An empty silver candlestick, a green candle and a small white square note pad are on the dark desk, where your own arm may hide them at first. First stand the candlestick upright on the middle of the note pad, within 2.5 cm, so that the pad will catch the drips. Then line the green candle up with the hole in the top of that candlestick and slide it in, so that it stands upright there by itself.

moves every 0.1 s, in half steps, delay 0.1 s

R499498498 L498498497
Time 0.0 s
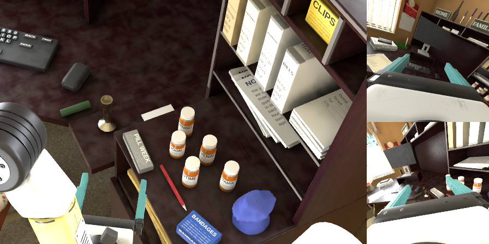C553 R487767409509511599600500491110e449684373 L321753461541508591589478461110e296671356

R497502507498502501500
R495508522492504503500
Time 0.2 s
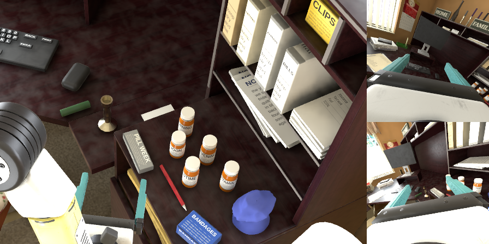C553 R487767409509511599600500491110e449684373 L321753461541508591589478461110e296671356

R493516543486506504500
R488522563480508506500
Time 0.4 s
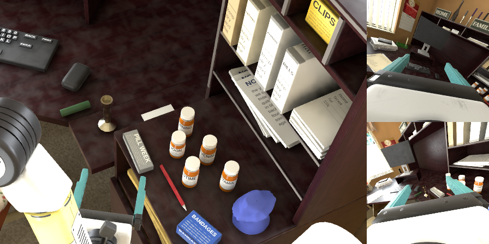C553 R487768412510514599599501489110e447683374 L321753461541508591590478461110e296671356

R487528578474512508500
R485532586472514509500
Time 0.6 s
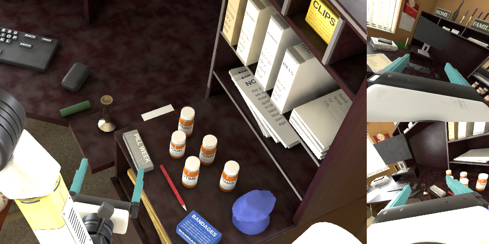C553 R485771421514523596599503485110e442680376 L321753461541508591590478461110e296671356

R483536588472514509500
R485536586471514510494
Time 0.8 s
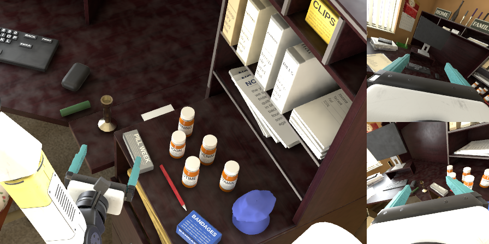C553 R484775431518534593598504480110e434675379 L321753461541508591590478461110e296671356

R485536586471514510500
R485538586469514508488
